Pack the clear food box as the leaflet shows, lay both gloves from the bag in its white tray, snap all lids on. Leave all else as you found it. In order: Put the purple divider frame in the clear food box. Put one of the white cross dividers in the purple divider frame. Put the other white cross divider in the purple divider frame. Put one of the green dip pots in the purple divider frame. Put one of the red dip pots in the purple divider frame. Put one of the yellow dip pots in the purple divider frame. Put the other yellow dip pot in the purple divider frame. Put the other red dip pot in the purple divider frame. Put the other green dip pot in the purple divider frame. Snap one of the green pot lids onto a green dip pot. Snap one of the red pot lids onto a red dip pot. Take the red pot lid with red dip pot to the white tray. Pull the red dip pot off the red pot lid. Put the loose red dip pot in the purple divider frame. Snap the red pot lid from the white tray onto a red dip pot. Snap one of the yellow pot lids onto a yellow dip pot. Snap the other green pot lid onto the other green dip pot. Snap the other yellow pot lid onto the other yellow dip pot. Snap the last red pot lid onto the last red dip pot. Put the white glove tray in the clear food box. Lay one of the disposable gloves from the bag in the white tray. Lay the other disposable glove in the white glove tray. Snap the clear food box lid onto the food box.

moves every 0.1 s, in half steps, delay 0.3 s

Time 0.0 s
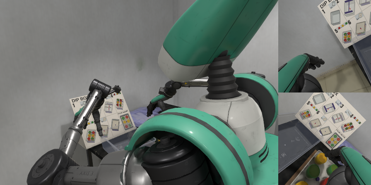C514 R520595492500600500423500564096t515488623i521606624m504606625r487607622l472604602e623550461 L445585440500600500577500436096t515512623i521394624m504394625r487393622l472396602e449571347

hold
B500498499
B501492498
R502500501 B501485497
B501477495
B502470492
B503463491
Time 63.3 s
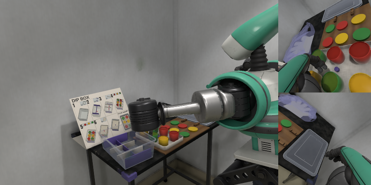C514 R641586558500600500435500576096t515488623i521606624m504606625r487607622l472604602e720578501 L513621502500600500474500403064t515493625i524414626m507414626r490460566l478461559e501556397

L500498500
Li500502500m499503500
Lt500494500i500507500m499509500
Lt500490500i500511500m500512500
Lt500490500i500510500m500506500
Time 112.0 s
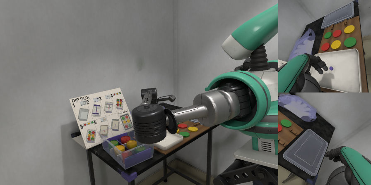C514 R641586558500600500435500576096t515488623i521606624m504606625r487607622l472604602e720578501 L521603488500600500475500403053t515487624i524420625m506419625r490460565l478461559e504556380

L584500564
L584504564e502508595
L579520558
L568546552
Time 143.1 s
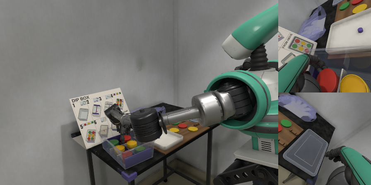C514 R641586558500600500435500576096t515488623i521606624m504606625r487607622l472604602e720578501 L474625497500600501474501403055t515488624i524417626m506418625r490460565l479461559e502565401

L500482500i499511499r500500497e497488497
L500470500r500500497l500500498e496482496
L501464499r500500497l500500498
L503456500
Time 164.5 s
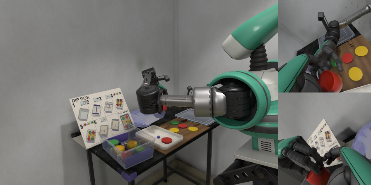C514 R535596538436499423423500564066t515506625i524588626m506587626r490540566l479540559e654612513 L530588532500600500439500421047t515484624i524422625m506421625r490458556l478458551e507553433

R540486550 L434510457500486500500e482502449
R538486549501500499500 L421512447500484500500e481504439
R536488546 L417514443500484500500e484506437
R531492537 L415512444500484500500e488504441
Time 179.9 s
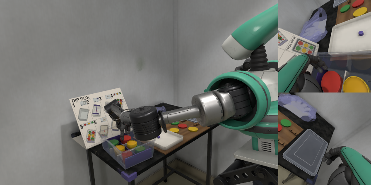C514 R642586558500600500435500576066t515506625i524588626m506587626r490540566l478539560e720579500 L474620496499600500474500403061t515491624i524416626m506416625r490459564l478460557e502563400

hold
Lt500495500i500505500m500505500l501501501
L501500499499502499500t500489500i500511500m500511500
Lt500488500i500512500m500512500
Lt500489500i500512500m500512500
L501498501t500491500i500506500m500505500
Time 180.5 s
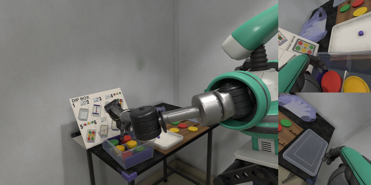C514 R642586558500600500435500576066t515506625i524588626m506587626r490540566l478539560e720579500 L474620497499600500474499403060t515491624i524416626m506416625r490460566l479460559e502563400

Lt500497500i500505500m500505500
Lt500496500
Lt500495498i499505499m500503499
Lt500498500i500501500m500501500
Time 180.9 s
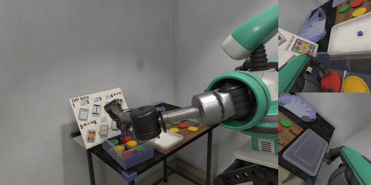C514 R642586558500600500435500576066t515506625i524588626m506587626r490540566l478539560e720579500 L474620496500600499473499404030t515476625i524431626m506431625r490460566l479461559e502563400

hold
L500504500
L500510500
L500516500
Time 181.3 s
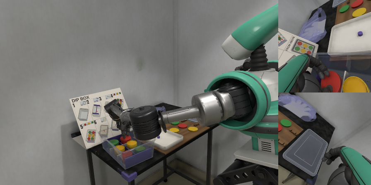C514 R642586558500600500435500576066t515506625i524588626m506587626r490540566l478539560e720579500 L474620497500600499473499404021t515471624i523435625m506434625r490460566l479461559e502563400

L499520499
L500526497i500499500
L500534497e500502503
L500536497i500498500
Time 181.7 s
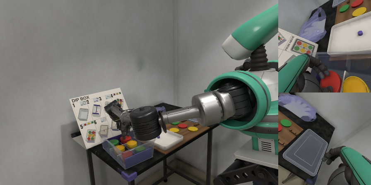C514 R642586558500600500435500576066t515506625i524588626m506587626r490540566l478539560e720579500 L474621497500600499474499404023t515473625i524435625m506434625r490460566l479461559e502564400

R494500503 L499536496t500498500
L499528496t500497500i500497501m500499501
L497516497
L497502497i500497501m500499501
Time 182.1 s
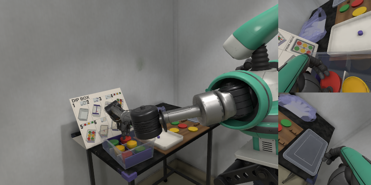C514 R642586558500600501435499576066t515506625i524588626m506587626r490540566l478539560e720578500 L475621497499600500474500404023t515474625i524436625m506435625r490460566l479461559e502563401

L499486499
L499480499
L501484499t500501500i500501500
hold
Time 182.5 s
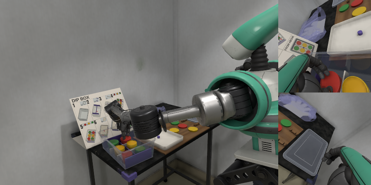C514 R642586558500600500435500576066t515506625i524588626m506587626r490540566l478539560e720579500 L474621497500600499473499404023t515472625i524435625m506434625r490460566l479461559e502563401

hold
hold
hold
hold
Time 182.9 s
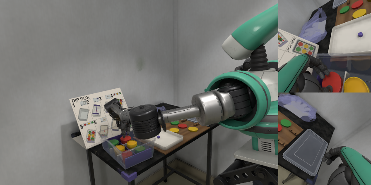C514 R642586558500600500435500576066t515506625i524588626m506587626r490540566l478539560e720578501 L475619496500600499473499404023t515472625i524434626m506434626r490460566l479461559e501562400

L500500500
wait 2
L500470500t500505500i500495500m500495500
L503440500t500511500i500489500m500490500
L518424508t500515500i500485500m500485500
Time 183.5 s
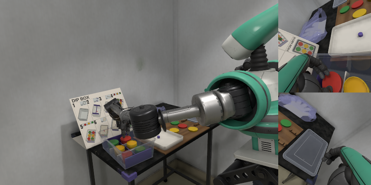C514 R641586558500600500435500576066t515506625i524588626m506587626r490540566l478539560e720578501 L474619496500600499473499404023t515472625i523434626m506434626r490460566l479461559e501562400

L539428519t500517500i500483500m500484500
L563454532m500488500
L581484540t500507500e498488510
L591498545
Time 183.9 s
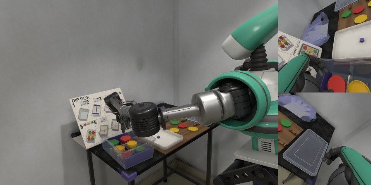C514 R641586558500600500435500576066t515506625i524588626m506587626r490540566l478539560e720578501 L476609497500600499473499404044t515482625i524424626m506424626r490460566l479461559e501559399

L591498545
L592500543
L592500543503500500500
L594500545e501496534
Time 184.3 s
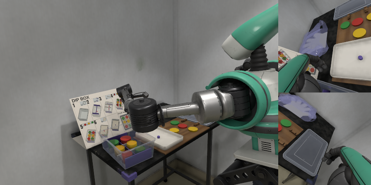C514 R641586558500600500435500576066t515506625i524588626m506587626r490540566l478539560e720578501 L492603505500600499474499404067t515494625i524412626m506412626r490460566l479461559e501557401

L591500545
L591500545
L591500545
L590506543501498499500
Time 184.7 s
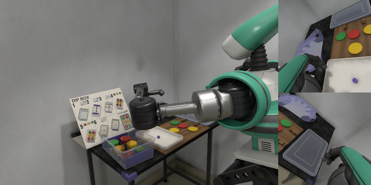C514 R641586558500600500435500576066t515506625i524588626m506587626r490540566l478539560e720578501 L512603514500600500474500404068t515495625i524412626m506412626r490460566l479461559e501557408

L588516542e512502556
L577540535
L561560529501500501500
L544564522
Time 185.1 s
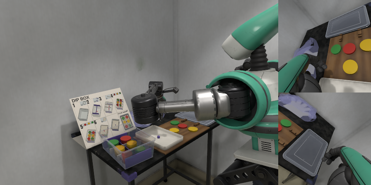C514 R641586558500600500435500576066t515506625i524588626m506587626r490540566l478539560e720578501 L532603523500600500474500403068t515495625i524412626m506412626r490460566l479461559e503557419

L529552514
L515528505
L506510500
hold
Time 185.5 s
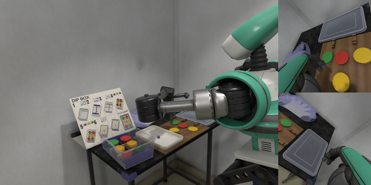C514 R642586559500600500435500576066t515506625i524588626m506587626r490540566l478539560e720578501 L546614530500600500474500403068t515495625i524412626m506412626r490460566l479461559e506561429

hold
L500524500501496499500
L500548500501490499500
L501558499500490500500
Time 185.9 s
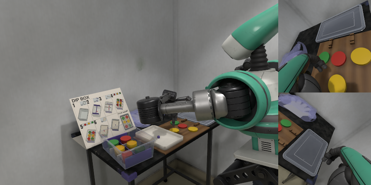C514 R641586558500600500435500576066t515506625i524588626m506587626r490540566l478539560e720578501 L548618531500600500475500403068t515495625i524412626m506412626r490460566l479461559e507563430

L500552500e505516503
L500538500501498501500
L500522500
hold
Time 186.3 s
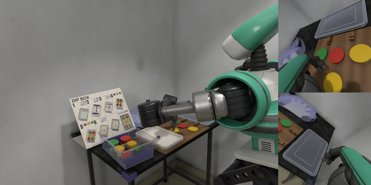C514 R641586558500600500435500576066t515506625i524588626m506587626r490540566l478539560e720578501 L548626531501600501480501402068t515495625i524412626m506412626r490460566l479461559e508568430

hold
L499504499
hold
Lt500499500i500502500m500503500
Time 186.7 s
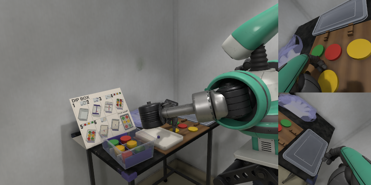C514 R641586558500600500435500576066t515506625i524588626m506587626r490540566l478539560e720578501 L548632531500600502480502402068t515495625i524412626m506412626r490460566l479461559e509569430

Lt500493500i500507500m500508500
Lt500490500i500511500m500512500
Li500505500
Lt500490500i500505500m500506500
Lt500498500i500502500m500500499
Lt501494500i500504500m500502499r500500498l500500499
Lt501490499i499505499m500505499r500500497l500500497
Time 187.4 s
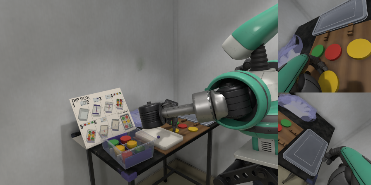C514 R642586558500600500435500576066t515506625i524588626m506587626r490540566l478539560e720578501 L548632531500600502480501402056t515492625i524420626m506420626r490460566l479461559e509569430

L500502500t501489499i499506499l501500497
L500492500t501487499i499507499m500505499r500500497
L500476500i500507499m500506499r500500497l501499498
L500456500l500500498
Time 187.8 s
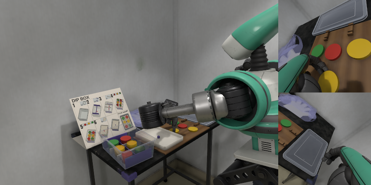C514 R642586558500600500435500576066t515506625i524588626m506587626r490540566l478539560e720578501 L548632531500600501480501402055t515491625i523422625m506421625r490460564l479461557e509569430

L497442497r500500497l500500498
L477438483l500500498
L454440466r500499497l500499498
L435452451
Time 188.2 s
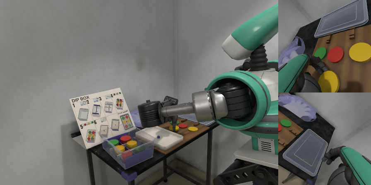C514 R641586559500600500435500576066t515506625i524588626m506587626r490540566l478539560e720579501 L548627531500600501480501402054t515491624i524422625m507421625r490460561l479461555e508567430

L425464443499500499500e479474428
L423472440r499499499l500499499e483476424
L423474440e488482427
L423472440e494488430
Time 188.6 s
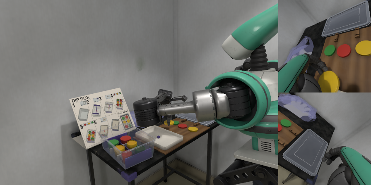C514 R641586558500600500435500576066t515506625i524588626m506587626r490540566l478539560e720578501 L537614523500600502480502402054t515491624i524422625m507421625r490459558l479460552e504562421

L423474440r500499499l500499499e498486432
L420474440
L420476440
L421484439499502499500
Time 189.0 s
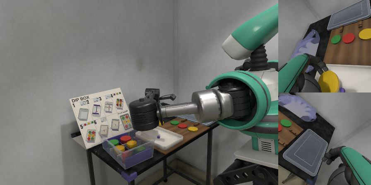C514 R641586558500600500435500576066t515506625i524588626m506587626r490540566l478539560e720579500 L520608510500600502480502402054t515491624i524422625m507421625r490458557l478459552e501558405

L421492439
L418498439499504499500
L418500439
L418500439499504501500
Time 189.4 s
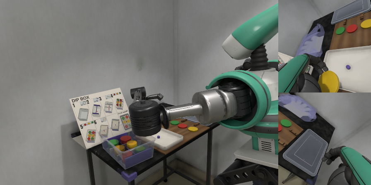C514 R641586558500600500435500576066t515506625i524588626m506587626r490540566l478539560e720578500 L503604498500600502480502402054t515491624i524422625m507421625r490458556l478458551e501556392

L418500439499504501500
L421502439499504499500e504490483
L424502442499504499500e502492490
L436500453
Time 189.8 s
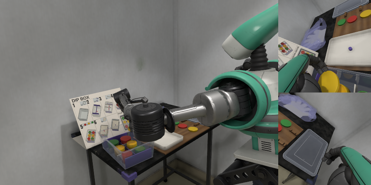C514 R641586558500600500435500576066t515506625i524588626m506587626r490540566l478539560e720578500 L485604485500600501477501403054t515491624i524422625m507421625r490458556l478458551e503555383

L455502465499502501500
L477500483
hold
L500500500
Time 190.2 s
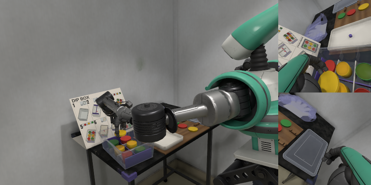C514 R641586558500600500435500576066t515506625i524588626m506587626r490540566l478539560e720578500 L470604474501600501475501403054t515491624i524422625m507421625r490458556l478458551e504555380

hold
L501504499
L503526500
L504552502
L501566501
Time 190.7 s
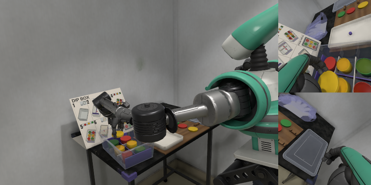C514 R641586558500600500435500576066t515506625i524588626m506587626r490540566l478539560e720578500 L468604472500600500474500403054t515491624i524422625m507421625r490458556l478458551e504555380

L500566500
L500550500
L501532499
L501520499
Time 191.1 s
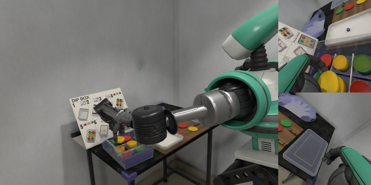C514 R641586558500600500435500576066t515506625i524588626m506587626r490540566l478539560e720578500 L468614472500600500474500403054t515491624i524422625m507421625r490458556l478458551e504557381

L501518499
L500510500
hold
hold
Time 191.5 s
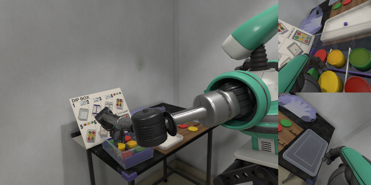C514 R641586558500600500435500576066t515506625i524588626m506587626r490540566l478539560e720578501 L468622472500600500474500403054t515491624i524422625m507422625r490458556l478458551e504559382

hold
L500502500t501488500i499506500m500504500
L500500500t500495500i500502500m500502500
L500498500t500501500i500499500m500500499
L501496499m500499500
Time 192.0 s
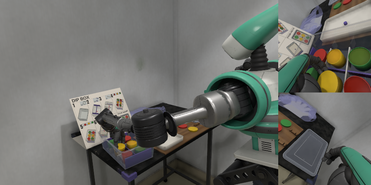C514 R642586558500600500435500576066t515506625i524588626m506587626r490540566l478539560e720578500 L468623473500600501474501403054t515491624i524423625m507422625r490458556l478458551e504560382

L500488500t500501500i500498500m500498500
L500480500499500501500t500502500i500498500m500498500
L500484500i500498500m500498500
L500494500497500500500t500501500i500497500m500497500r500501501l500501501
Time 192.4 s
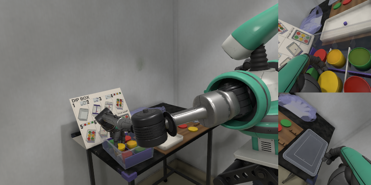C514 R641586558500600500435500576066t515506625i524588626m506587626r490540566l478539560e720578500 L468622472500600500474500403057t515493624i524421625m507421625r490458556l478458551e504560382

Lt500498500i500496500m500496500r500503503
L500500500500500500500t500497500r500501506l501502505
Li500504500m500503500r500501509l501502508
Lt500493500i500510500m500510500
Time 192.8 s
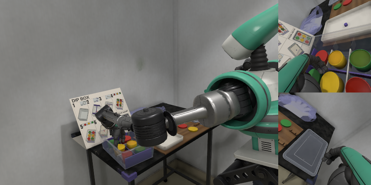C514 R642586558500600500435500576066t515506625i524588626m506587626r490540566l478539560e720578501 L468620472500600499474499403061t515495624i524419625m507418625r490458556l478458551e504559382

Lt500488500i500512500m500512500
L499500501t500488500i500512500m500512500
Lt500489500i500505500m500506500
Lt500490500i500505500m500505500
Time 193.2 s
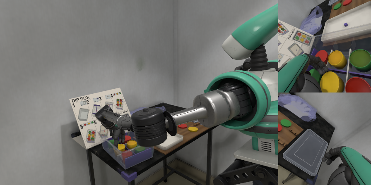C514 R641586558500600500435500576066t515506625i524588626m506587626r490540566l478539560e720578501 L468620472500600499474499403051t515489625i524423625m507423625r490460566l479461559e504559382

Lt500498500i499503500
Lt501486496i499510498m499509497r500499498l500500498
Lt500499500i500501500m500501500r500499500l501500500
L499498499t501489497i499504499m500504499r500500499l500500499
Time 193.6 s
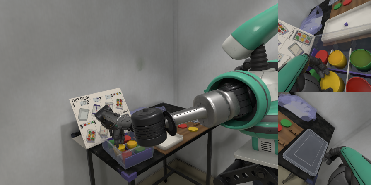C514 R641586558500600500435500576066t515506625i524588626m506587626r490540566l478539560e720578501 L468620473500600499474499403028t515475625i524432625m507432625r490460566l479461560e504559382

L499500499t500504502i500496501m500497502r500500501l500500501
L500506500t500503501m500498501
L500514500
L500518500
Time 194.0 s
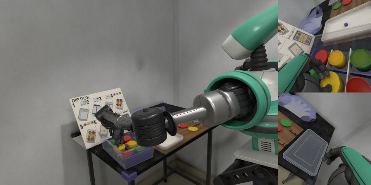C514 R641586558500600500435500576066t515506625i524588626m506587626r490540566l478539560e720578500 L468620472500600499474499403015t516467623i523438624m506437624r490460565l479461559e504559382

L500520500
L501526499
L500532497
L499534499m500498501
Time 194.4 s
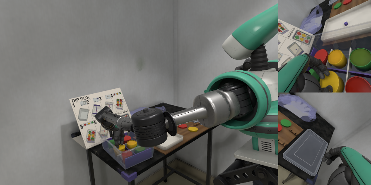C514 R642586558500600500435500576066t515506625i524588626m506587626r490540566l478539560e720578500 L468621473500600500474500403022t515472624i523435625m506435625r490460566l479461559e504559382

L499530499i501498501
L499520496
L499506496i501497501m500497501e499492499
L500492497m500497501
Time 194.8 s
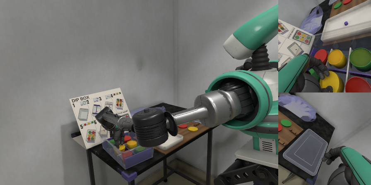C514 R642586558500600501435499576066t515506625i524588626m506587626r490540566l478539560e720578500 L468622473499600500475500403022t515473624i523436625m506436624r490460566l479461559e504560382

L500478500i500497501
L501478499i500499500m500500501
Li500501500m500501500
hold
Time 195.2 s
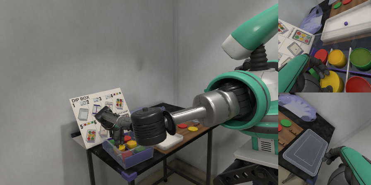C514 R641586559500600500435500576066t515506625i524588626m506587626r490540566l478539560e720578500 L468621473500600499474499403023t515472624i524434625m506433625r490460566l479461559e504559382

Lm500501499
L499494501t500503500i500498500m500498500
L500466500t500508500i500492500m500492500
L504438504t500514500i499487500m500487500
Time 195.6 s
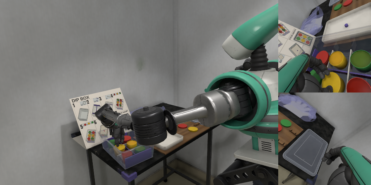C514 R642586558500600500435500576066t515506625i524588626m506587626r490540566l478539560e720578500 L468618472500600499474499403023t515472624i524434626m506434626r490460566l479461559e504558382

L519430521t500517500i499484500m500484500
L540438542t500515500i500486500m500486500
L557462561
L568486573
